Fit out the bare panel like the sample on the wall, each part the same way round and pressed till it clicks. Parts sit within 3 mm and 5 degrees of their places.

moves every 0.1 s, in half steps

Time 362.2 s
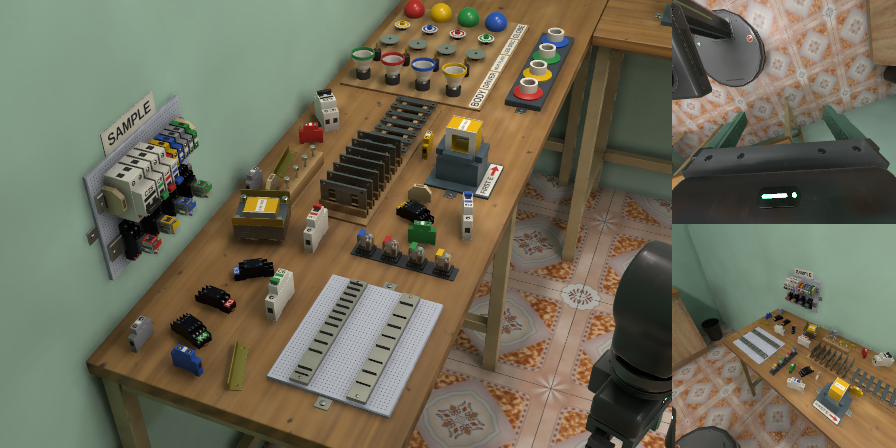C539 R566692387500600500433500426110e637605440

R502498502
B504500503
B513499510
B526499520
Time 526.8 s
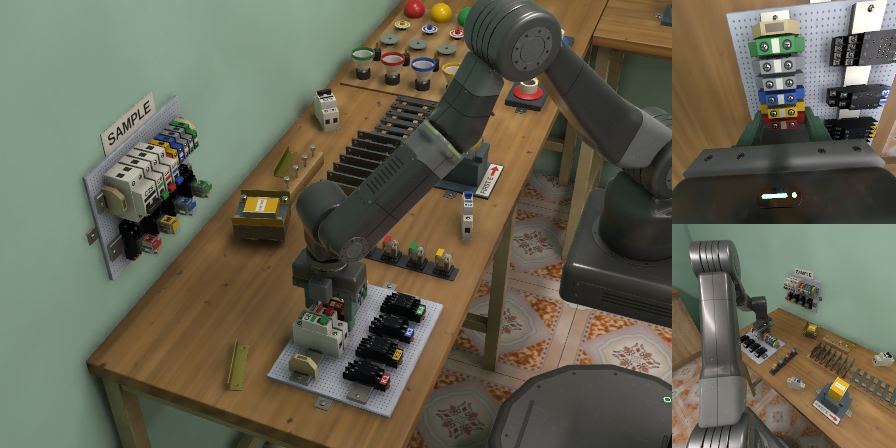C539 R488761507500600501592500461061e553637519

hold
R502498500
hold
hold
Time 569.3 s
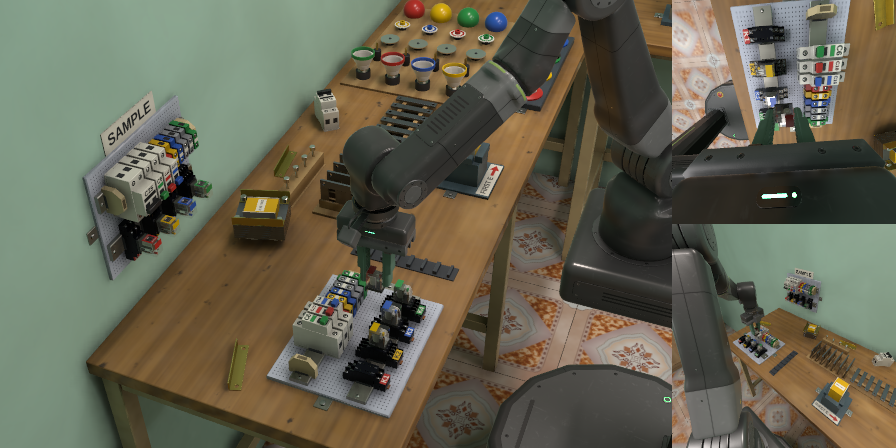C539 R506736501500600501408500539026e575619522

R481508390498502500500
R482526403
R487542420
R493544454
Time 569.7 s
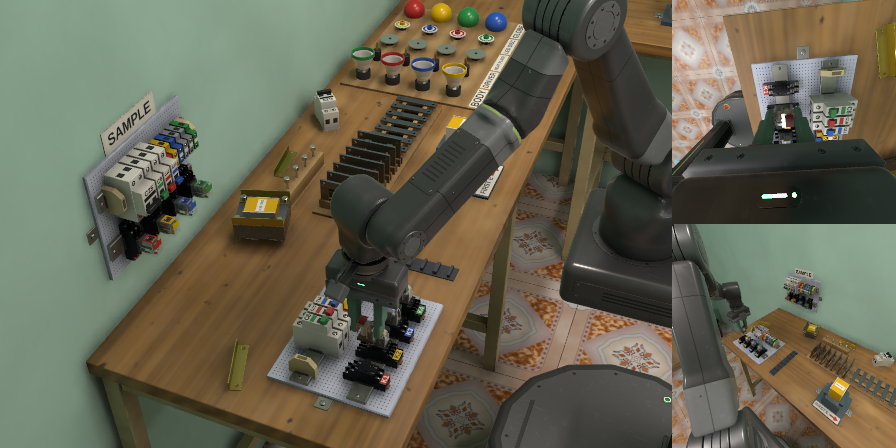C539 R503740481501600501408500540026e570628510

R499534484
R502518500
R502504502
hold
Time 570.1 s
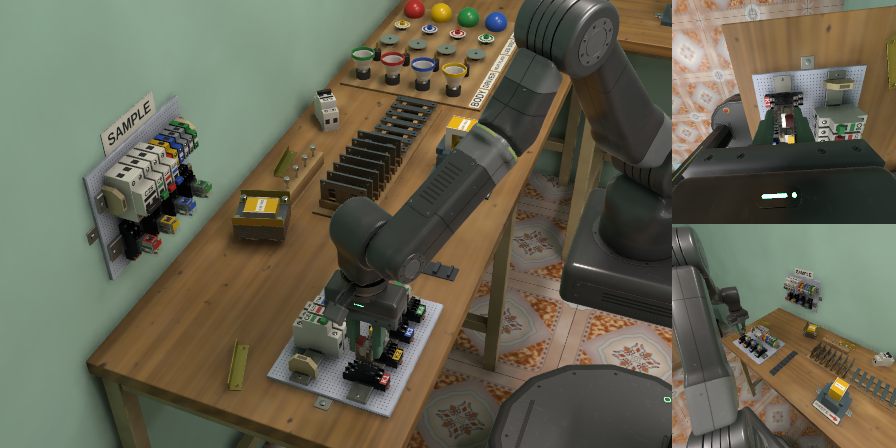C539 R502747477500600500408500539026e568630508

hold
R502510500
R502522500
R502522502
R502518502
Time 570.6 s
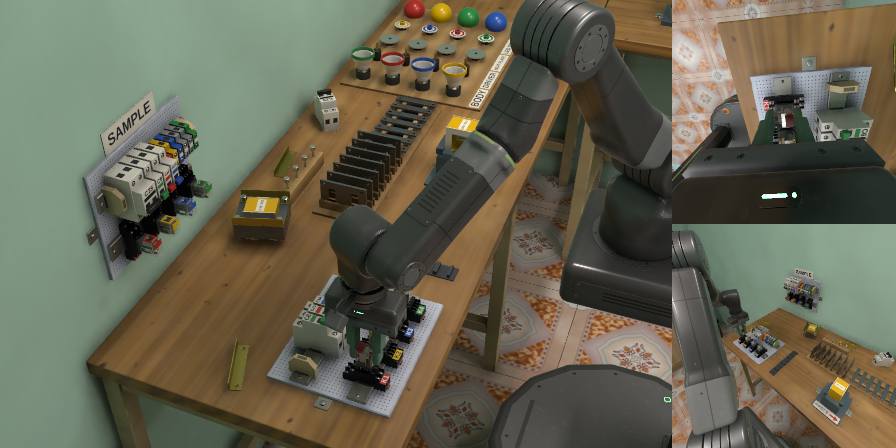C539 R502751477500600500408500539026e566632506

R502514502
R502518500
hold
R502516500
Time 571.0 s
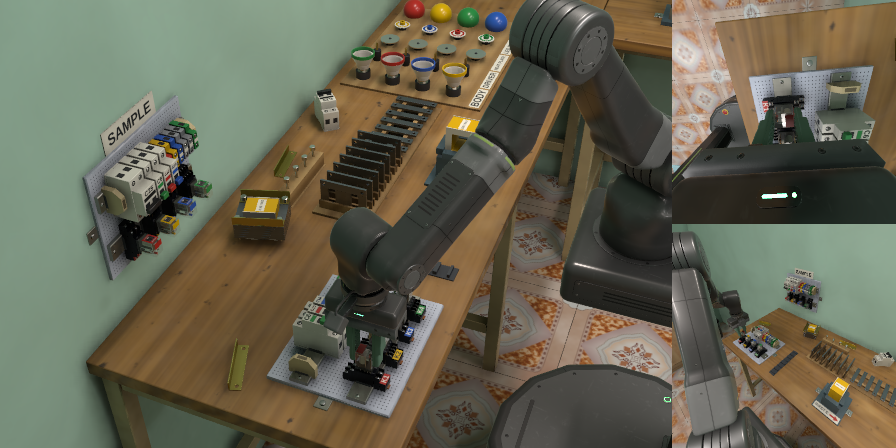C539 R502751477500600500408500540026e566633506

hold
R502516502500500500500
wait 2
R504518503
R504520501
hold
R502520502
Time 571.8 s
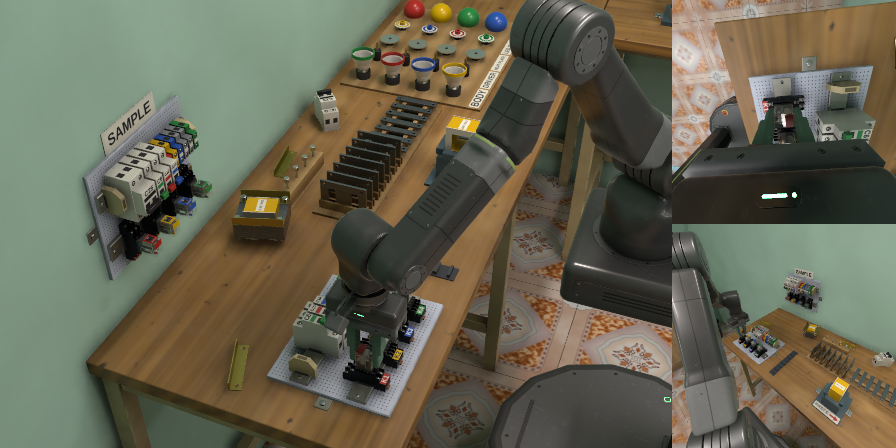C539 R502751477499600500408499540026e566633506

hold
hold
R502528500
R502534500
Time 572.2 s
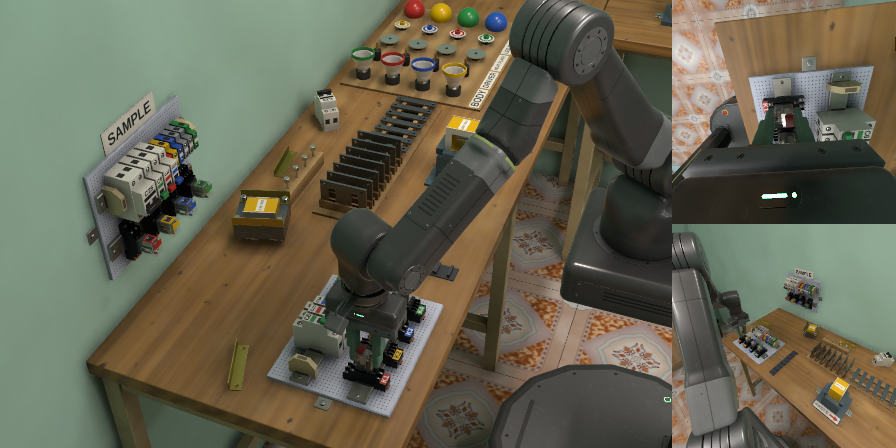C539 R502752477500600500408500540026e566633506

R502534502
R502532502
R502522502
R504510503
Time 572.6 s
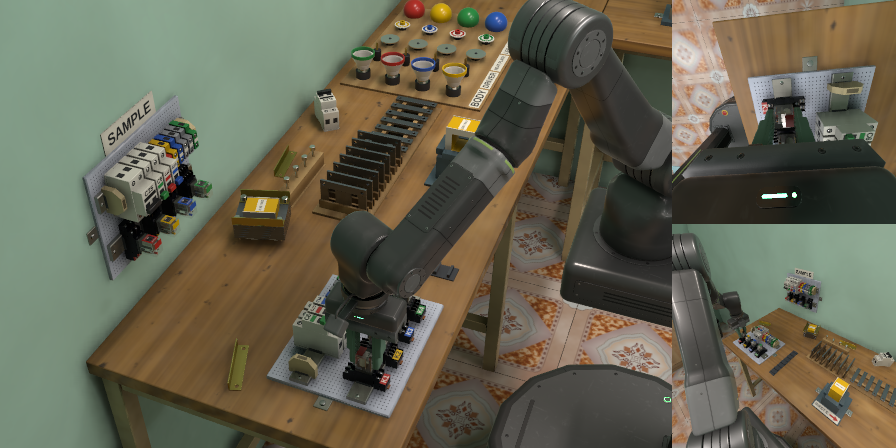C539 R502753477500600500408500540026e565633506

R504500503
R504494503
R504492503
hold
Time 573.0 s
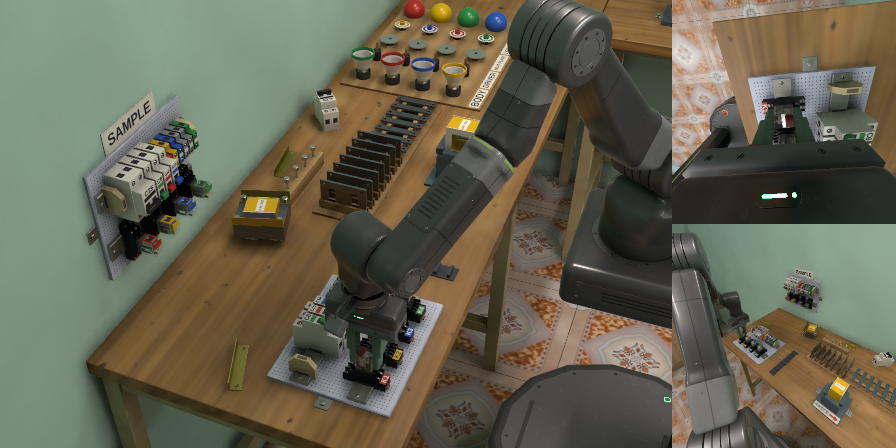C539 R502753477500600500408500540026e566633506

hold
R502494500500500500510
R502496500500498500508
R502498500
hold
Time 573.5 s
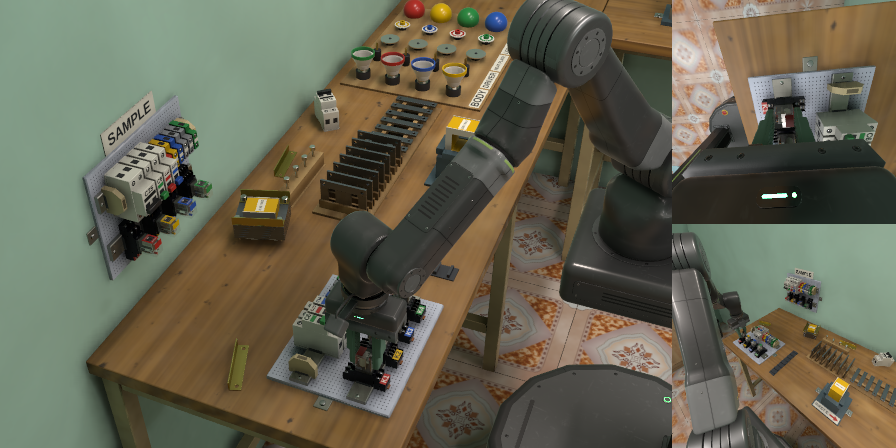C539 R502753477500600500408500540033e566633506

hold
hold
hold
hold
R503474505
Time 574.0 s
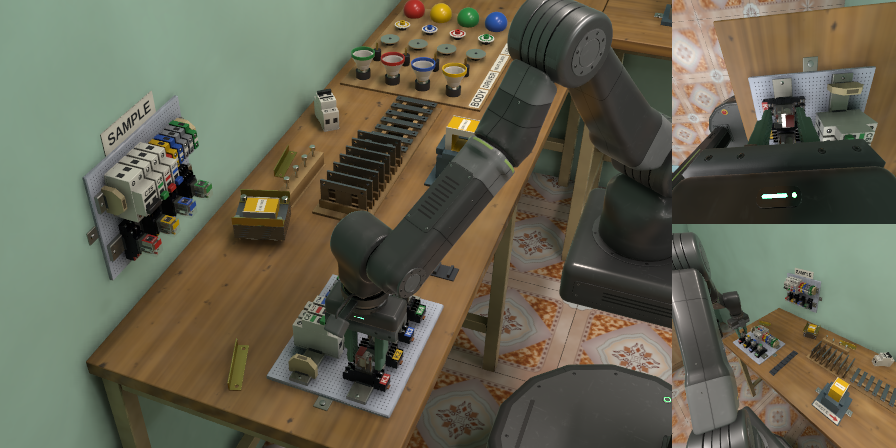C539 R502752477500600500408500539034e566633506

R502446511500498500500
R500424533500490500500
R497418558500480500540
R493438590500472500540
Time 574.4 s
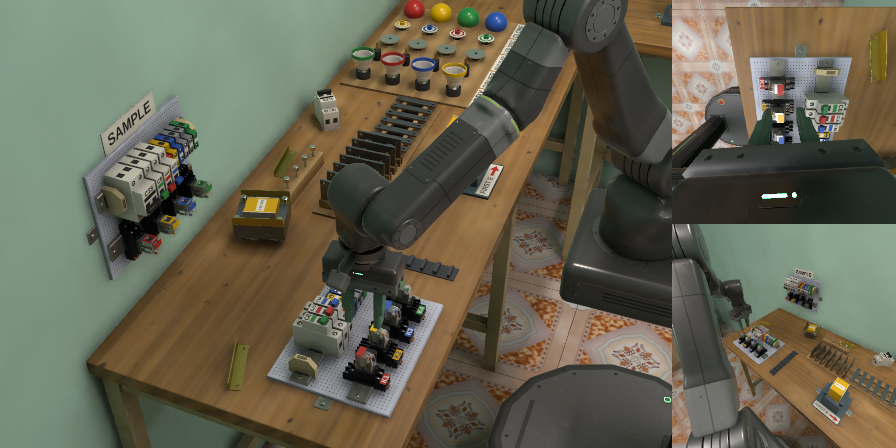C539 R501736486500600500404500529034e571625513

R493470611500464500540
R491492620500460500540
R491498620502458500540
R493498621502458500539
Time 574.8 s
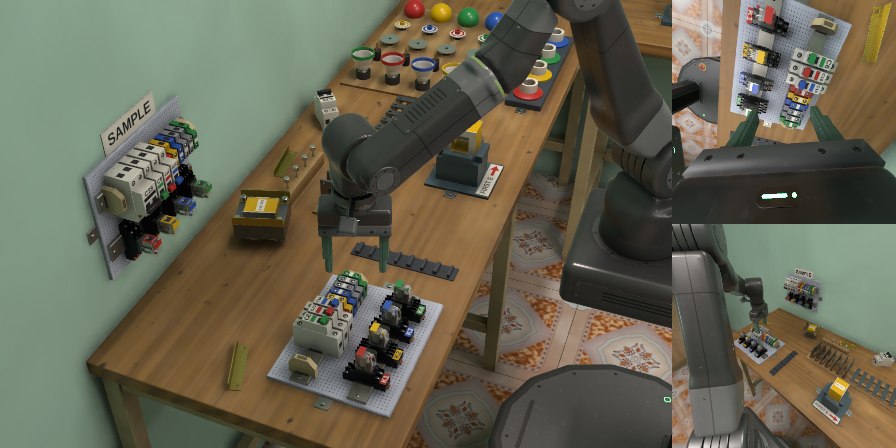C539 R499734510500600500400500503074e572620526

R493498621502460500500
R492500623500460500500
R490500622500458500500
R493498621502458500500
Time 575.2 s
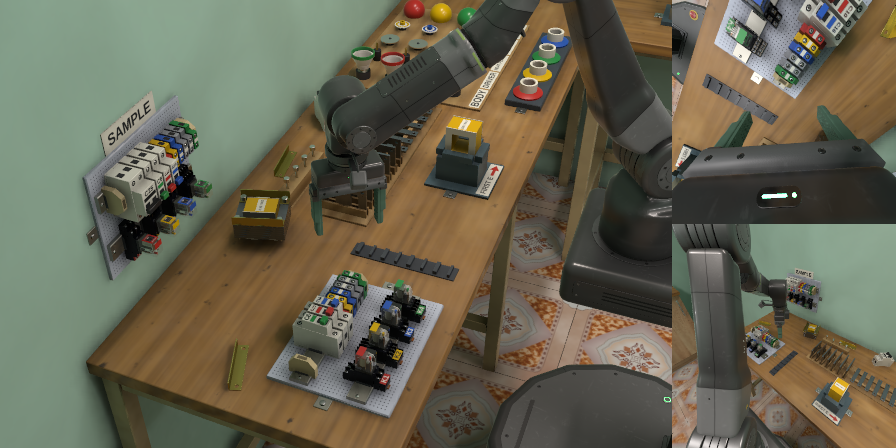C539 R495734540500600499405500467095e569619538

R493498621502460500500
R493498621502460500500
R493500621500458500500
R493498621500458500500
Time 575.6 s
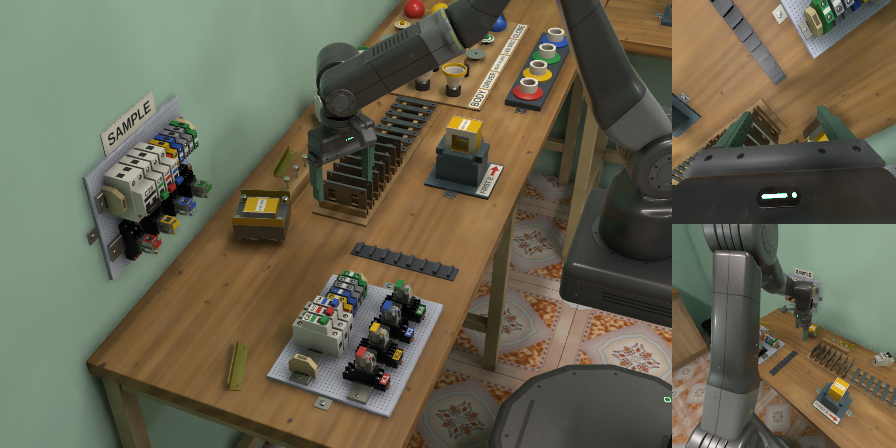C539 R493734563500600499418500443095e566620550

R493498621502460500500
R493498621502460500500
R491498620502458500500
R491500620502458500500
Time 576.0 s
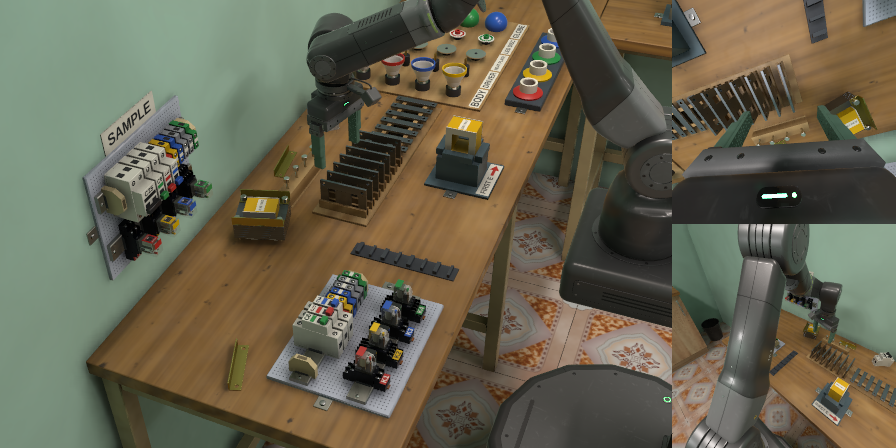C539 R490734594500600500443500418095e562623563

R493500619500460500500
R493498619500460500500
R491498620502458500500
R491498620502458500500
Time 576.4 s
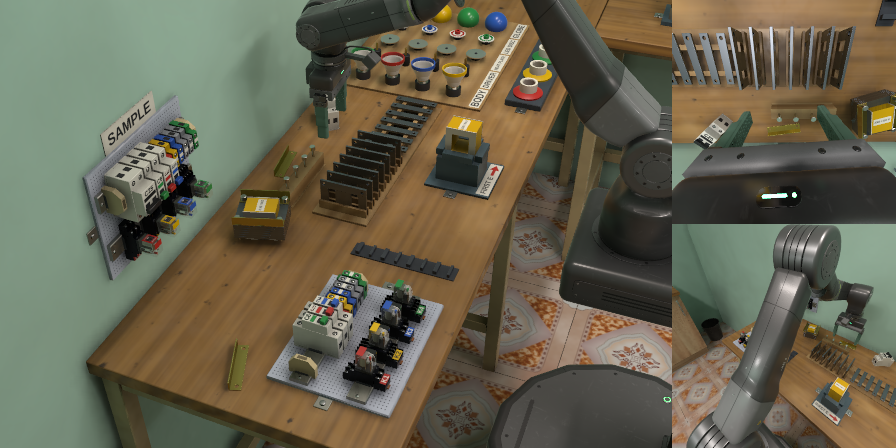C539 R488734621500600500472500404095e557630576

R493500621502460500500
R493500619502460500500
R491498618500460500500
R491498618500460500500
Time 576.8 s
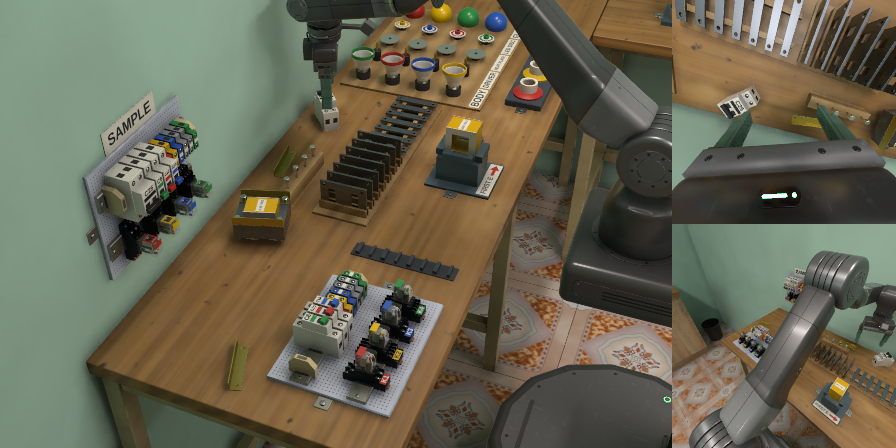C539 R485734648501600499502499400095e552641591

R492504617502460502500
R494518605502462502500
R495530589502468500500
R496536554502482500500
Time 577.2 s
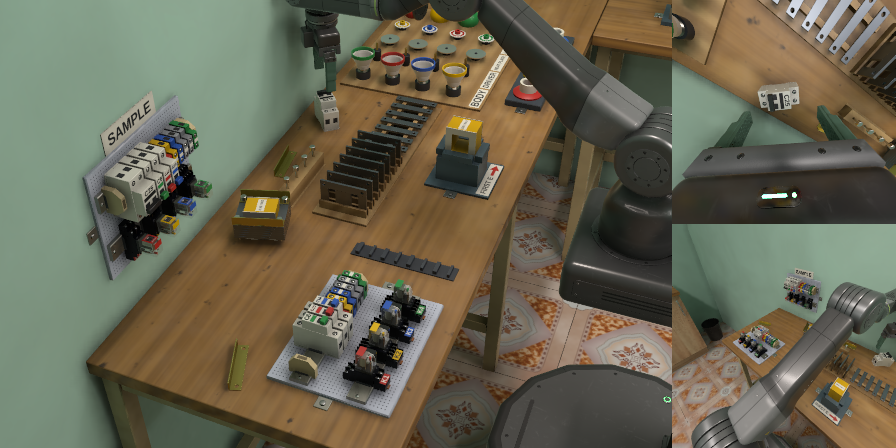C539 R483739670500600500528500404095e548658605

R500532520500492500500
R502516502
R500504498
hold
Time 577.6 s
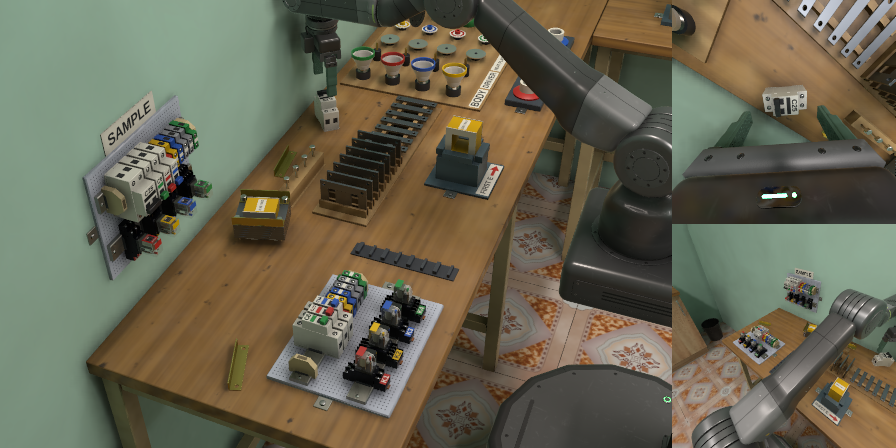C539 R483743671500600499530499405095e546662608

hold
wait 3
R501498496
hold
hold
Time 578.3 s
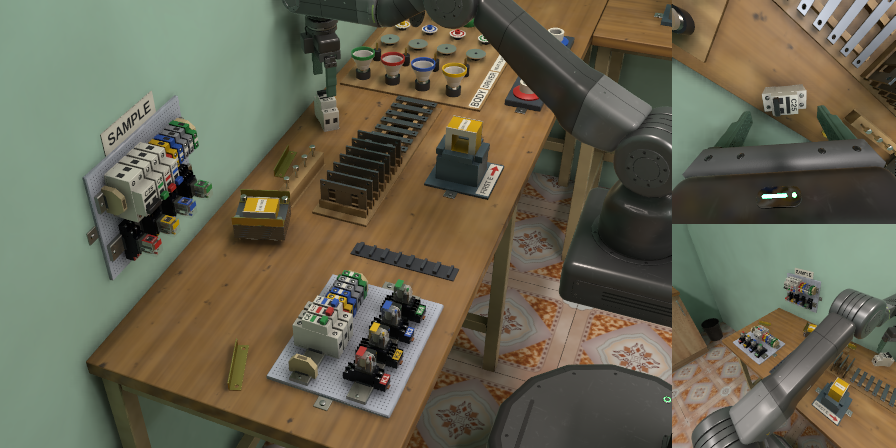C539 R483743671500600499530499405095e546662607

R503498496
hold
R502500498
R501522496
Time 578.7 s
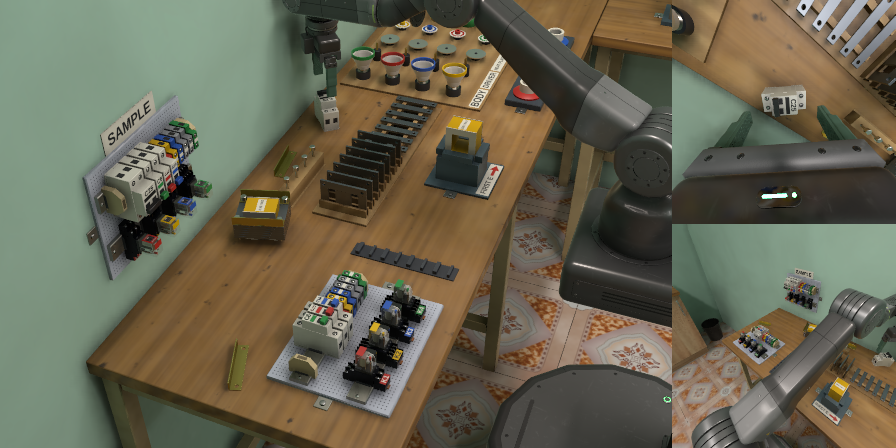C539 R483743671500600500530500405095e546662607

R501548496
R501566496502502500500
R502572498
R502558498
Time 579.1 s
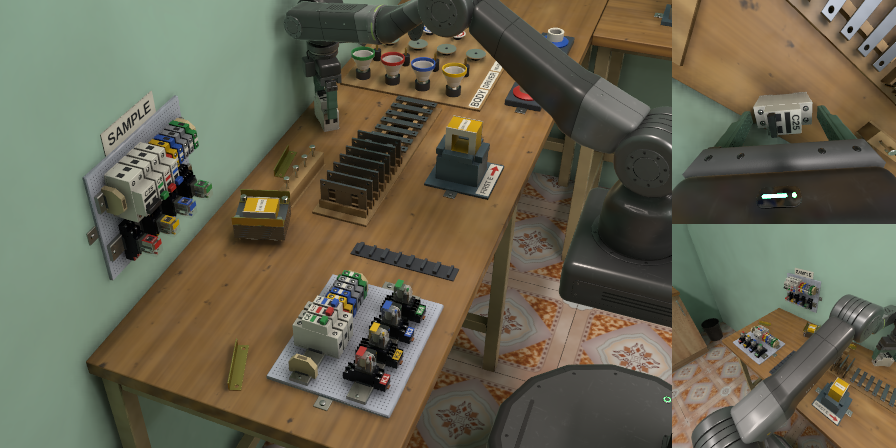C539 R483756671500600500529500404095e544667608

R502536498
R502516498
R500504498
R500500498
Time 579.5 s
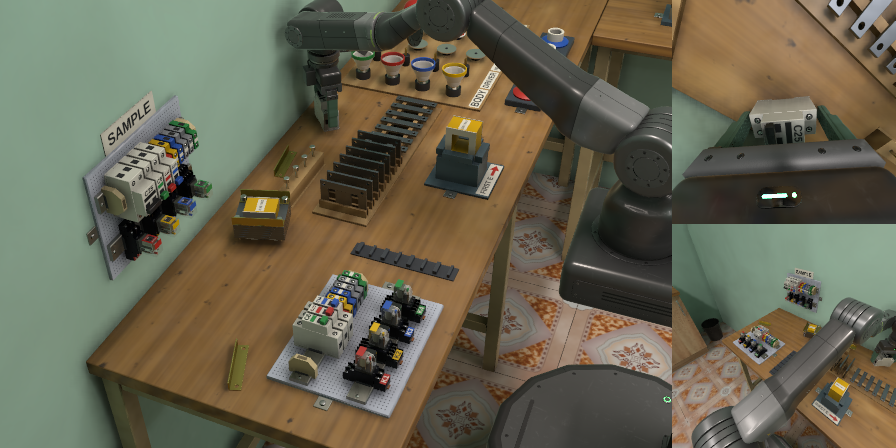C539 R483762671500600500529500404095e544669609

hold
R502498498500500500460
R502498498500500500460
R500498498500500500460
hold
R500498498500500500460
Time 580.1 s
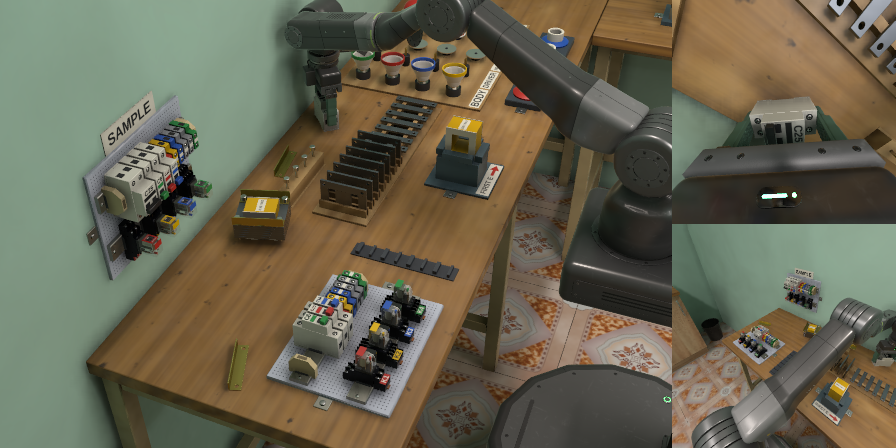C539 R483762671500600500529500404080e543669609

R502498498500500500490
R502498498500500500490
R502498498500500500490
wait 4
R500472498
R500444498
R501408496
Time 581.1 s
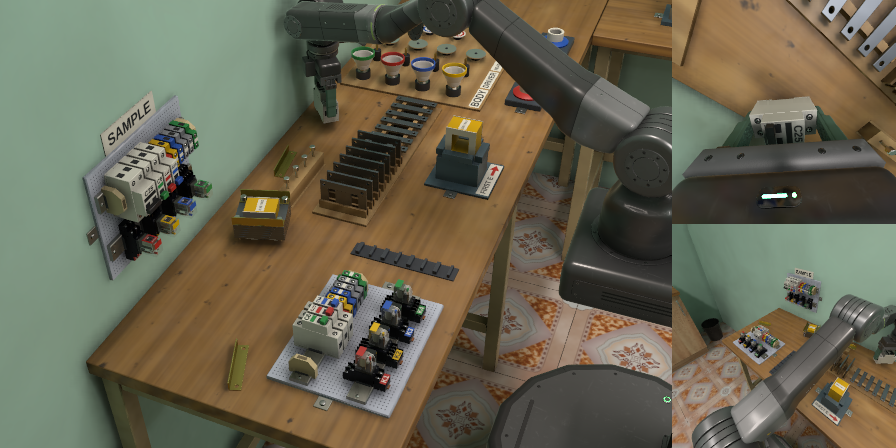C539 R483754671500600500529500404080e544667608

R502386490500502500500
R500382467500510500500
R500400439500520500500
R498436408500532500500
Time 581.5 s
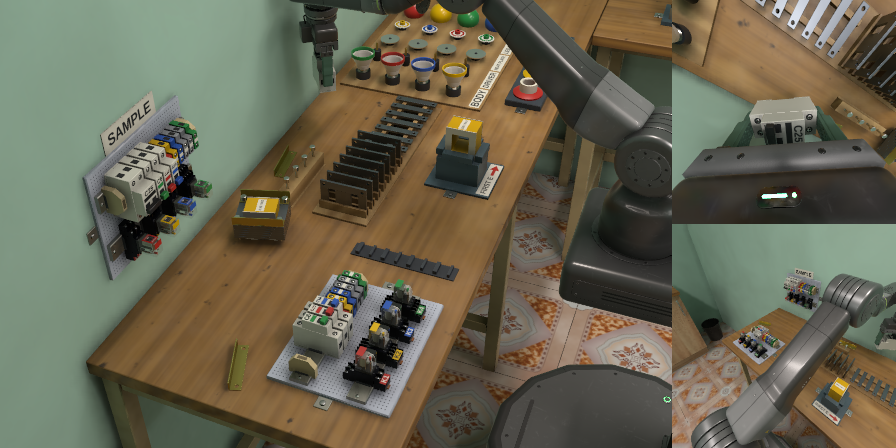C539 R483731661500600500518500402080e549653602

R498468387500540500500
R496488377500542500500
R498496375500544500500
R498498375498544500500
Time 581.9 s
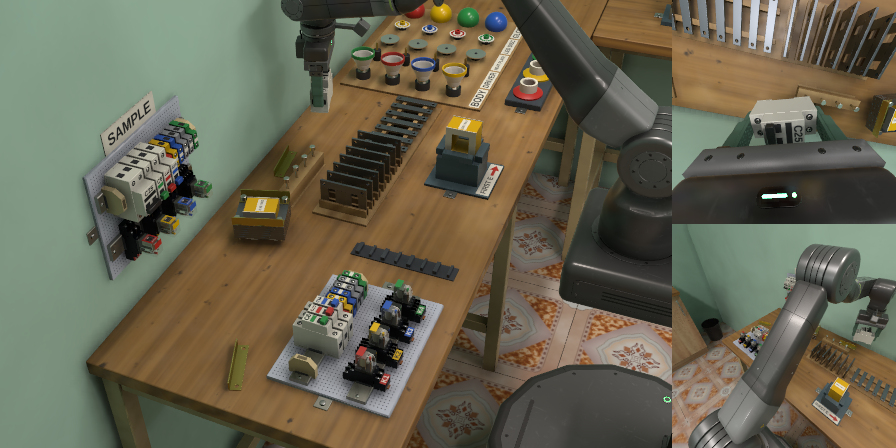C539 R482729638500600501489501401080e553638586

R497496377498544500500
R497496377498544500500
R497498377500544500500
R497498377500544500500
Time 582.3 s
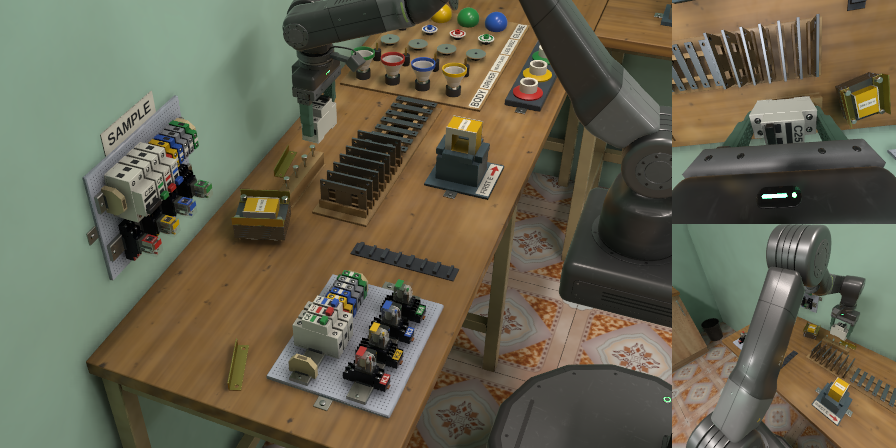C539 R482729610500600500456500410080e556630572

R497496377498544500500
R497496377498544500500
R497498377500544500500
R497498377500544502500
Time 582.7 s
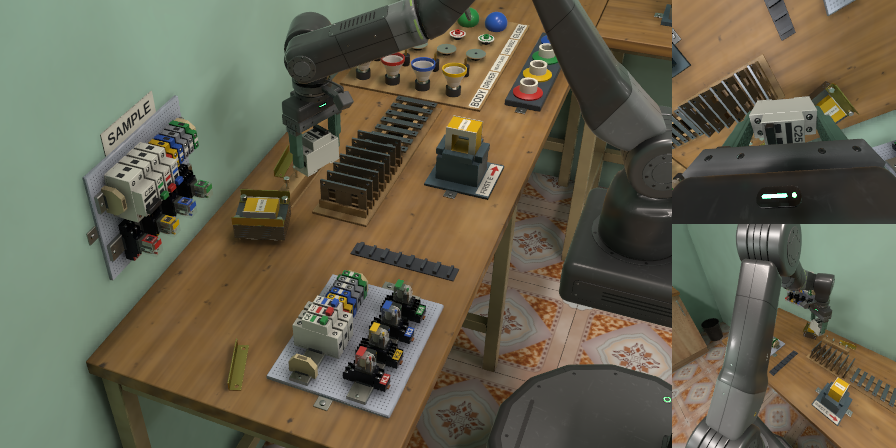C539 R481729579500600500426501433080e559626559

R497498377498544502500
R499496380498544500500
R497496379500544500500
R497498377500544500500
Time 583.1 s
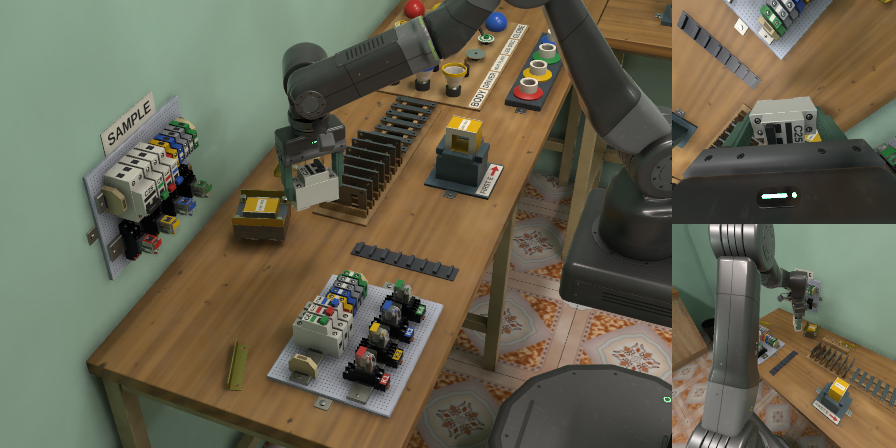C539 R481729552500600500408500461080e561624546

R499498378498544500500
R499498380498544502500
R499496380498544502500
R497496379500544500500
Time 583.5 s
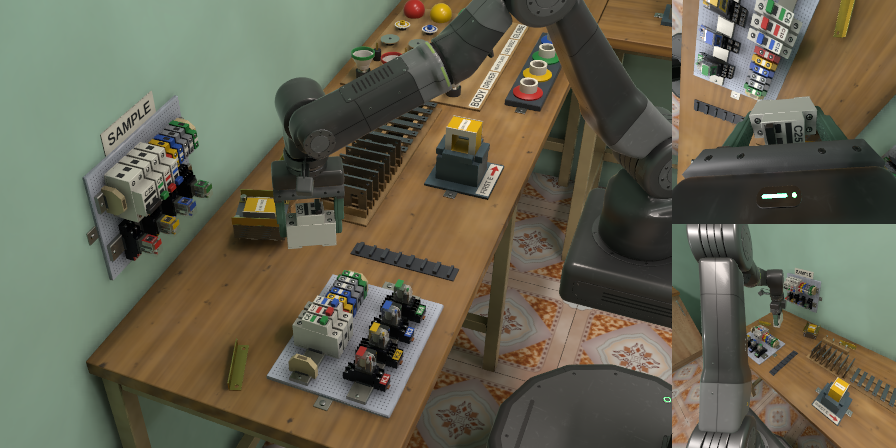C539 R480729524500600500400500494080e561625534

R497498379500544500500
R497498379498544502500
R499500382498542502500
R500514394500538500500
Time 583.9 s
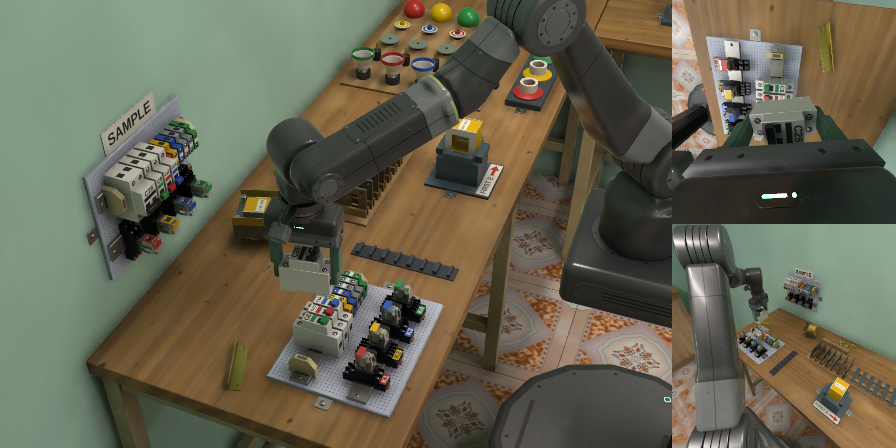C539 R480730497500600500404500527080e561630521

R499528410500534500500
R499534445498522502500
R502530478498508502500
R503516496
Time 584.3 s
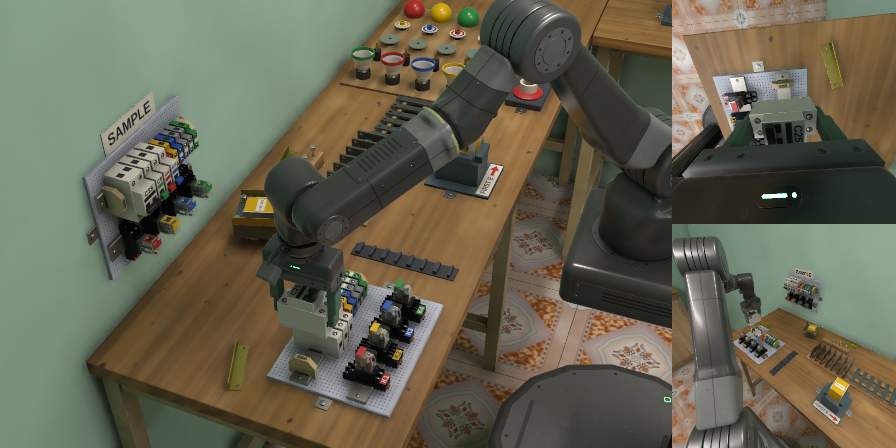C539 R480737487500600500408500540080e558635513

R502504500500502500500
hold
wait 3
R504496503
R503496505
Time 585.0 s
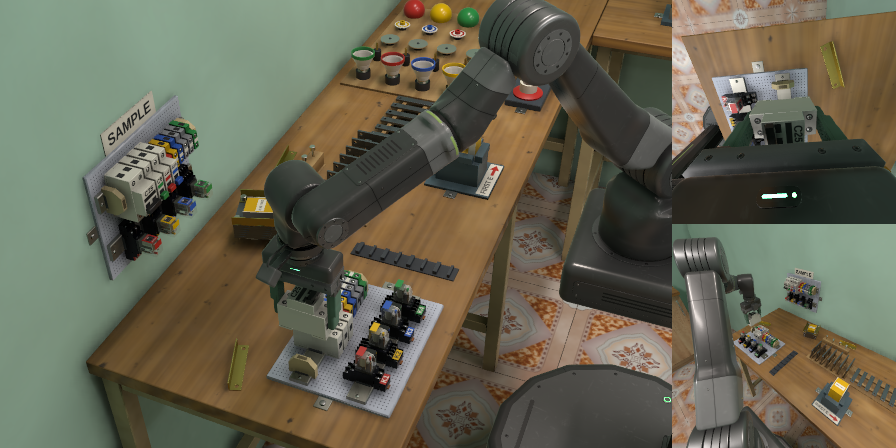C539 R479738487500600500409500540080e558636513

R503496505
hold
hold
R502520500502498500500
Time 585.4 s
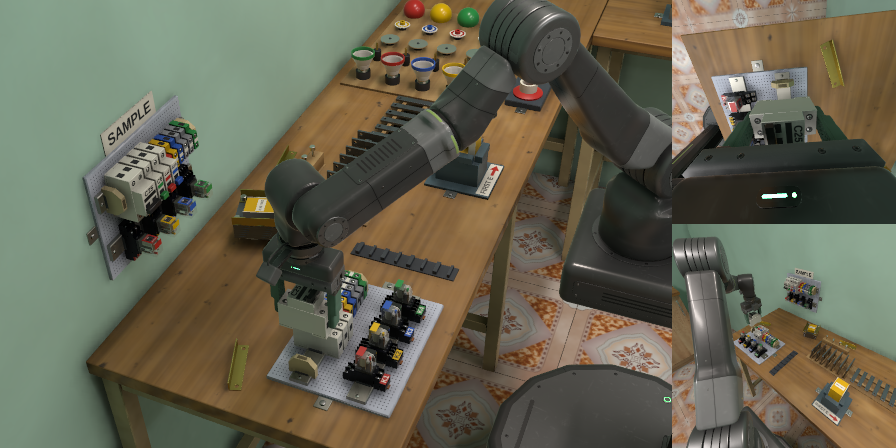C539 R480738487500600500409500540080e558636513

R502548500502498498500
R504570501
R504576501
R504558501
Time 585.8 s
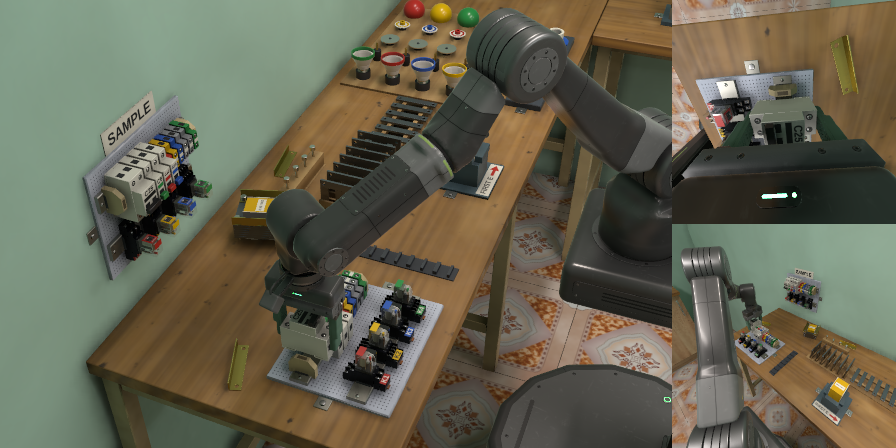C539 R480752487501600501408500540080e553642510

R502536500
R502524502
R502522502
R502520500
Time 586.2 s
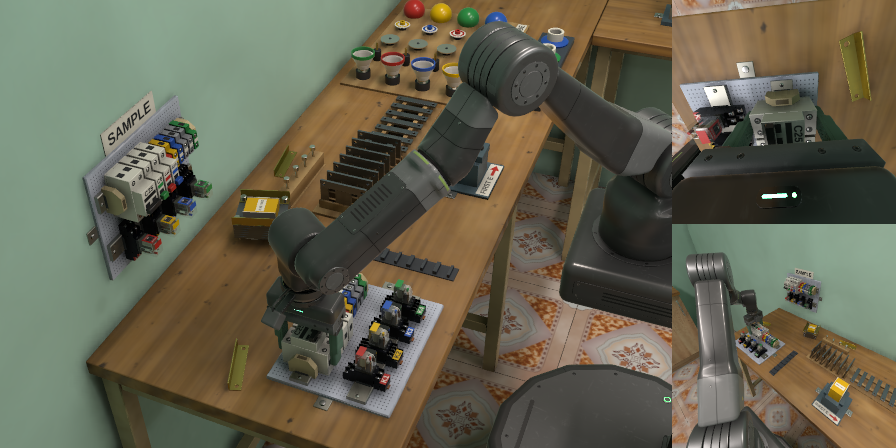C539 R480759487500600501408500540080e551645509

R504526501
R504528501
hold
R504520501
